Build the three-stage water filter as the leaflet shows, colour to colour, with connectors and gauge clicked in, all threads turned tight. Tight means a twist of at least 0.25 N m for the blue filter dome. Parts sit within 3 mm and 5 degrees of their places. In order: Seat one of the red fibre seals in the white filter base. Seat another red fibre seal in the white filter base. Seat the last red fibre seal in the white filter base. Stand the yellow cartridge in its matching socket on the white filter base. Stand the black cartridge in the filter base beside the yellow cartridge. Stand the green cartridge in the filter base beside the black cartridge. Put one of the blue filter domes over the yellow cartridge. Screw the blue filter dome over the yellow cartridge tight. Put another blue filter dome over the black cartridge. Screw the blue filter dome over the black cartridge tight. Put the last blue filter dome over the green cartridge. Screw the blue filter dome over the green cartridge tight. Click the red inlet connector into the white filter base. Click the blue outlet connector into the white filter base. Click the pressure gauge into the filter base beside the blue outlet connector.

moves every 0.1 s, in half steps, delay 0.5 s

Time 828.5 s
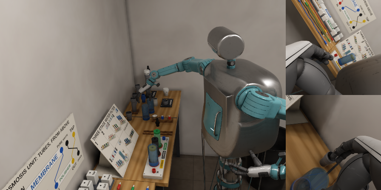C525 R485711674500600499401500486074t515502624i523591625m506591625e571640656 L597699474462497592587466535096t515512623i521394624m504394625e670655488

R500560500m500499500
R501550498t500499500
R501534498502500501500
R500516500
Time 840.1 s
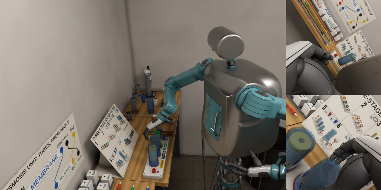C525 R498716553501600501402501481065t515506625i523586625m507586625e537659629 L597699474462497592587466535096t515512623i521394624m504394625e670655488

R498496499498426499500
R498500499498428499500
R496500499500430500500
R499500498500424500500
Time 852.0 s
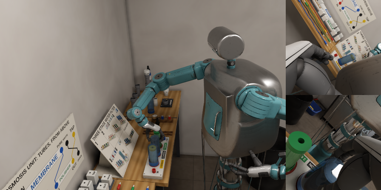C525 R499719553500600500598500478051t515513624i524579625m506579625e516645601 L598699474462497592587466535096t515512623i521394624m504394625e670655488

R496502501500588500500
R495502503499580502500
R498502501499562502500e512474524
R496500501499540502500
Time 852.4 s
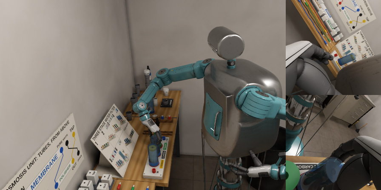C525 R499719553500600501544501410051t516513624i524579625m507579625e525644624 L598699474462497592587466535096t515512623i521394624m504394625e670655488

R496502501500526500500t504523496
R496502501502522501500e509508507
R498500501502522501500
R498502501502522501500e512516508
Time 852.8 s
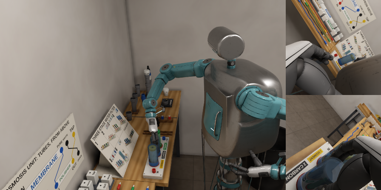C525 R499719553500600500489500401051t514513624i524579625m508580626e531640632 L598699474462497592587466535096t515512623i521394624m504394625e670655488

R498502501500522500500
R498500501500522500500e514520508
R498500501500522500500
R498502501502522501500e517526507
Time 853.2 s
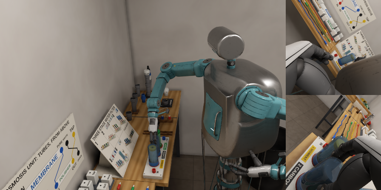C525 R499719552500600500472500404051t516513624i524579625m507579626e532640634 L598699474462497592587466535096t515512623i521394624m504394625e670655488

R500502500502544501500e529550506
R499502502502576501500
R499502502500598500500
R498502501499606502500t499523496
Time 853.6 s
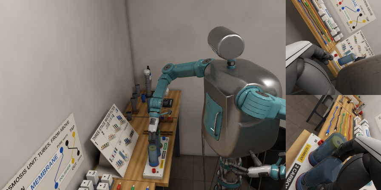C525 R499719552500600500457500410051t517513624i524579625m507579625e535644636 L597699474462497592587466535096t515512623i521394624m504394625e670655488

R498502501499600502500
R498500501499588502500
R499500504500560500500
R499500504502528501500
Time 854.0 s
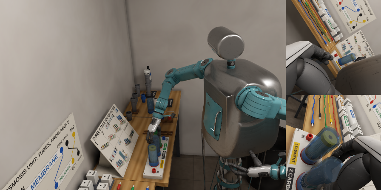C525 R499719552501600501420501440051t517513624i524579625m506579625e540655635 L597699474462497592587466535096t515512623i521394624m504394625e670655488

hold
hold
R499500504500502500500
R499500504500520500500
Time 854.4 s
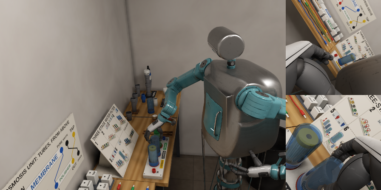C525 R499719552500600500400500497051t515513624i524578625m507579625e540667625 L597699474462497592587466535096t515512623i521394624m504394625e670655488

R499502504500540500500
R499502504502548499500t502524496
R499500504502550499500
R499500504502550501500
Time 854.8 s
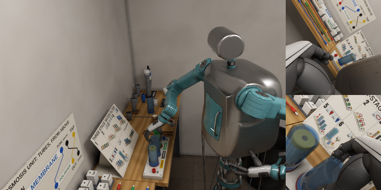C525 R499719552500600500400500501051t515513624i524578625m507579625e540668624 L597699474462497592587466535096t515512623i521394624m504394625e670655488

R501502504500550500500t505524496e494520455
R501500504501550498500
R501500504501548498500t511524497m498486497e466484466
R503500505502532499500e459466483
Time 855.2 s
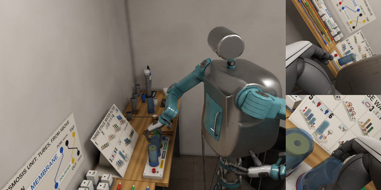C525 R498719552500600500404500528051t514513624i524578625m507579625e540672618 L597699474462497592587466535096t515512623i521394624m504394625e670655488

R501500502500488500500t516524496m498485496e517512507
Rt517524496
hold
hold
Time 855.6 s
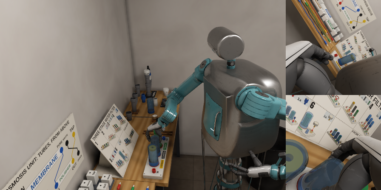C525 R498719552500600499421501562050t507513624i526577625m508580626e536675607 L597699474462497592587466535096t515512623i521394624m504394625e670655488

Rt513524496i496489499
Rt508515498i497493499m499492498
R499498498t501502500i500499500m500498500
R500494500502502499500t500499500i501501500m500501500
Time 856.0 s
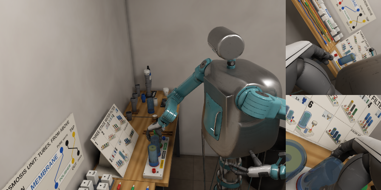C525 R498719553500600499418501557050t512513624i526578625m507579625e539677609 L598699474462497592587466535096t515512623i521394624m504394625e670655488

R500492500t500499500i501502500m501501500
R501492498500492500500t501499500i500502500m500502500
R501492498500468500500t501498500i500503500m500503500
R500496500500446500500t502494500i499507500m500506500
R500502500500436500500t502496500
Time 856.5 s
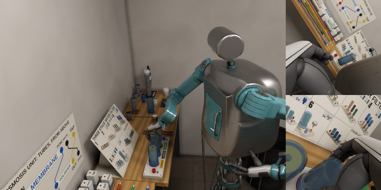C525 R498719553500600500418500557053t511511624i526578625m506580626e538676609 L597699474462497592587466535096t515512623i521394624m504394625e670655488

R501506502500444500500t502498500i498504500m500503500
R502508501500468500500t502501500
R500508500
hold
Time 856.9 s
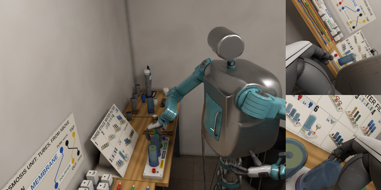C525 R498717552500600500408500538059t512509624i526582625m507583626e538674614 L597699474462497592587466535096t515512623i521394624m504394625e670655488

hold
R500500500
hold
Rt501505500i500496500m500495500
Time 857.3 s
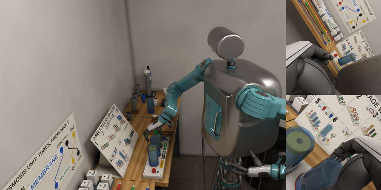C525 R498719552500600500401500513064t514507624i524586625m507587626e540670621 L597699474462497592587466535096t515512623i521394624m504394625e670655488

Rt501511500i500490500m500490500
Rt501503500i500499500m500499499
Rt501508500i500498500m500498499
Rt501516498i499496499m500495498
Rt501523497i499491499m499491498
hold
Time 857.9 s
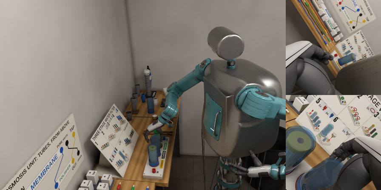C525 R498719552500600500401500513060t515509624i524584625m507584626e540670621 L597699474462497592587466535096t515512623i521394624m504394625e670655488

Rt502524496i499489499m499489498
R498500501500508500500e495498496
R497500503499528502500m500489498
R499500504499546502500i499490499
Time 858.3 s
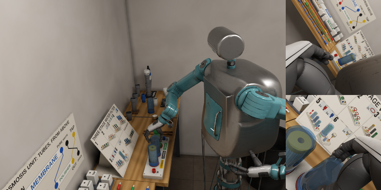C525 R499719552500600500401500513052t515513624i524580625m507581625e540671621 L598699474462497592587466535096t515512623i521394624m504394625e670655488

R499502504500554500500
R498502506500558500500t509524496
R500502506502560501500e487514449
R501500498500490500500t517523497m499489498e500496508
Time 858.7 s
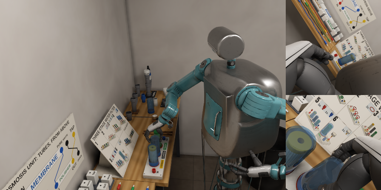C525 R499719552500600500402500521051t513514624i524579625m506580625e539671619 L597699474462497592587466535096t515512623i521394624m504394625e670655488

hold
Rt517523496i497489498
hold
hold
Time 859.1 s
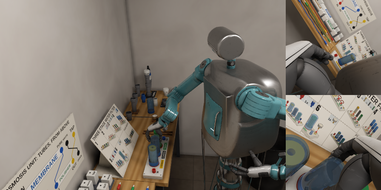C525 R499719553500600500417500556049t505515623i526578625m507580625e539676609 L598699474462497592587466535096t515512623i521394624m504394625e670655488

R494500490498516501500t513527494i497486498m500489497
R492500490498532501500t513531493i497484498m500487497
R492500490499540502500t515533492
R494500490499540502500t519533492i497484497e466484466
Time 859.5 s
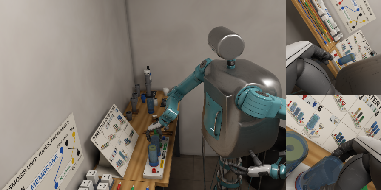C525 R499719553500600500410500543050t511514624i525580625m505579625e540675613 L598699474462497592587466535096t515512623i521394624m504394625e670655488

R496500493499528502500t523533492m500486496e460470481
R498500499500490500500t526532492e517514505
R500500500
Rt526533491
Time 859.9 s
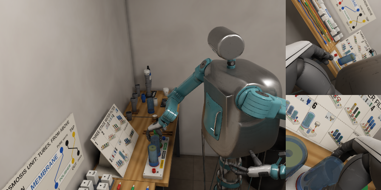C525 R499719553500600500418500557049t505515623i525578625m506579625e539677608 L598699474462497592587466535096t515512623i521394624m504394625e670655488

hold
hold
Rt515520497i497490499m499491498
R497498497t503503500i499498500m500498500
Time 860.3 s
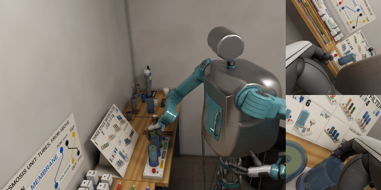C525 R499719553500600500418500558048t506515623i525579625m506579625e537676608 L597699474462497592587466535096t515512623i521394624m504394625e670655488

Rt500499500i500501500m500501500
R497494497t501499500i500502500m500502500
R499480496t502499500i500503500m500502500e487492494
R499462496t502499500i500503500m500503500e457456505
R499448498t504492500i500507500m500507500e430414512
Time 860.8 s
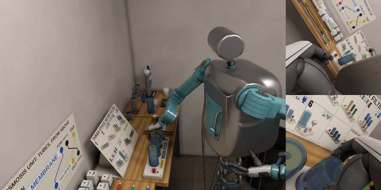C525 R499719553500600500418500557050t506515623i526579625m506580625e539677609 L598699474462497592587466535096t515512623i521394624m504394625e670655488

R498444501t507492501i499505500m500508500e430402512
R499470502t507495501i499503500m500505500e459440505
R501500502i499500500m501500500e487482503
R502510501t503502500m500497500
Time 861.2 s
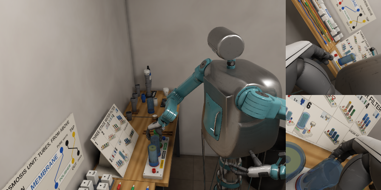C525 R499715552499600499419500558055t506512623i526582625m506583625e535674608 L597699474462497592587466535096t515512623i521394624m504394625e670655488

hold
Ri499500500
hold
R500500500499500502500
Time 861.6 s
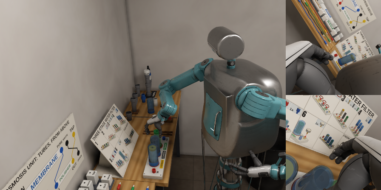C525 R498709552499600500419500559067t513505624i525587625m506589625e526661610 L597699474462497592587466535096t515512623i521394624m504394625e670655488

R504492501493500517500
R507484504486500538500
R509476505480500557500
R512474503478500566500e524514527
R510478503480500559500e520512518
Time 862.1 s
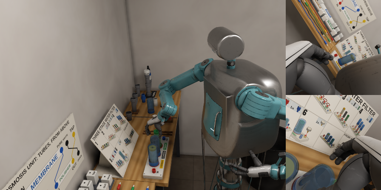C525 R498709552499600500419499559064t515507624i524587625m506587625e526661610 L597699474462497592587466535096t515512623i521394624m504394625e670655488

R506486502485500541500e514510510
R502492501492500521500
hold
hold
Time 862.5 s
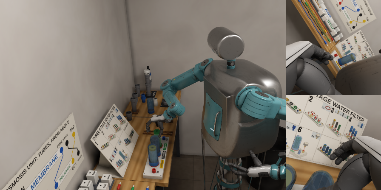C525 R499705553463592487423478560064t515507624i524587625m506587625e530663616 L598699474462497592587466535096t515512623i521394624m504394625e670655488

R500502500500500500500
hold
hold
hold
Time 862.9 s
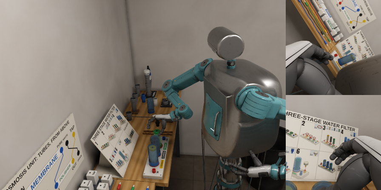C525 R499702552447582480428468562064t515507624i524587625m506587625e532665617 L597699474462497592587466535096t515512623i521394624m504394625e670655488

Re521522506
Re545544508
Re556554507
Re559554504
Re563552499
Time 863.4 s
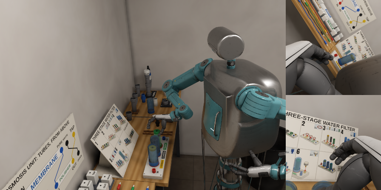C525 R499702552447582480428468562064t515507624i524587625m506587625e532665617 L597699474462497592587466535096t515512623i521394624m504394625e670655488

Re564550493
R500500500e567550489
Re569548484
Re572546478
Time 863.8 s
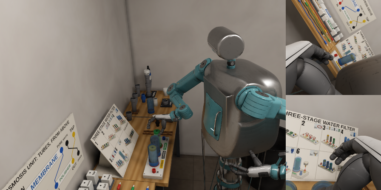C525 R499702552447582480428469562064t515507624i524587625m506587625e543675618 L597699474462497592587466535096t515512623i521394624m504394625e670655488

Re576544471
Re578540463
Re580536458
Re582532450
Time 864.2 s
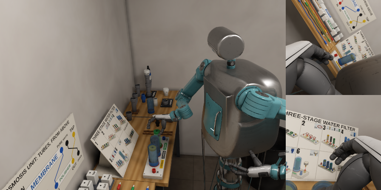C525 R499702552447583480428469562064t515507624i524587625m506587625e553683617 L597699474462497592587466535096t515512623i521394624m504394625e670655488

Re564522457
hold
hold
hold
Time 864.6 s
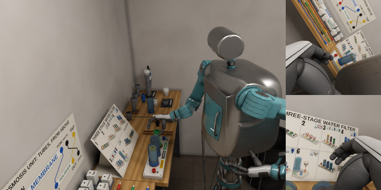C525 R499702552447582480428469562064t515507624i524587625m506587625e573694609 L597699474462497592587466535096t515512623i521394624m504394625e670655488

R499500525501500498500t500495500i500504500m500504500
R498502551502502494500m500505500
R499504581502502492500i500504500
R498506599503502488500m500502500e513468580
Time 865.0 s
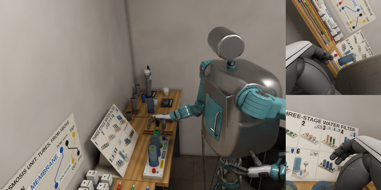C525 R499702552447582480428468562064t515507624i524587625m506587625e581697603 L597699474462497592587466535096t515512623i521394624m504394625e670655488

R496506607503502488500e511458590
R496504607505502489500e513450589
R498504607505502489500e516442585
R498506607504504486500e517436581
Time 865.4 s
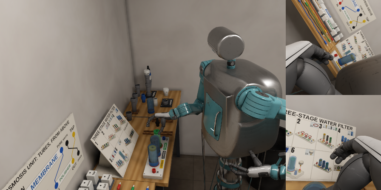C525 R499703562449584482428470562072t515503624i524590625m506591625e583694611 L597699474462497592587466535096t515512623i521394624m504394625e670655488

R497508609504504486500e519430576
R497506609505502489500e520426570
R498506607505502489500e520424564
R496506607503502488500
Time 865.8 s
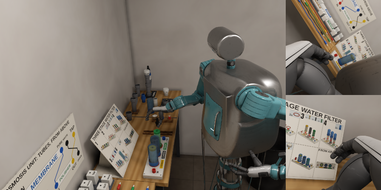C525 R498704585457589485426475562074t515502624i524591625m506591625e586684630 L597699474462497592587466535096t515512623i521394624m504394625e670655488

R496504607503504488500
R497504609506504487500
R497506609506502487500e514446525
R495506609505502489500e511452520
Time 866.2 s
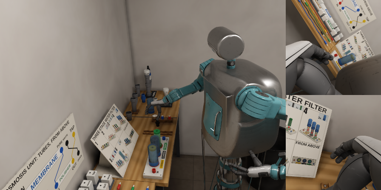C525 R498706608465593488425480563074t515502624i524591625m506591625e590668646 L597699474462497592587466535096t515512623i521394624m504394625e670655488

R496506607505502489500
R498506607505504489500
R497506609505504489500
R497506609504502486500e486466513
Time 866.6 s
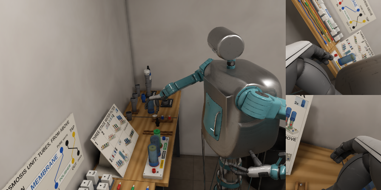C525 R497707628472596490425485564074t515502624i524591625m506591625e593658652 L597699474462497592587466535096t515512623i521394624m504394625e670655488

R496506607504502486500
R496506607505502489500e478484506
R498506607505502489500e474488505
R498506607506502487500e456474509
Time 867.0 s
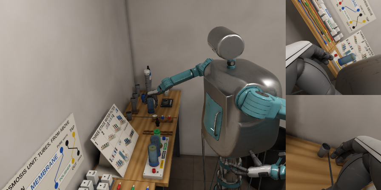C525 R496709654481598494425490565074t515502624i524591625m506591625e595648655 L597699474462497592587466535096t515512623i521394624m504394625e670655488

R496508605506502487500e444462509
R496508598505504489500e441456504
R497504578504504493500e441458503
R499500556504502495500
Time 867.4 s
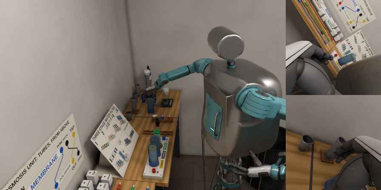C525 R496710677490599496424495565074t515502624i524591625m506591625e589643657 L597699474462497592587466535096t515512623i521394624m504394625e670655488

R500500529
hold
hold
hold
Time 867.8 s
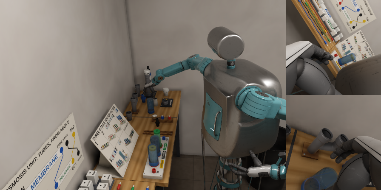C525 R495711697498600499425499566074t515502624i524591625m506591625e577634659 L597699474462497592587466535096t515512623i521394624m504394625e670655488

hold
Re506510500
hold
R502502501t501502500i500498500m500498500e511520499
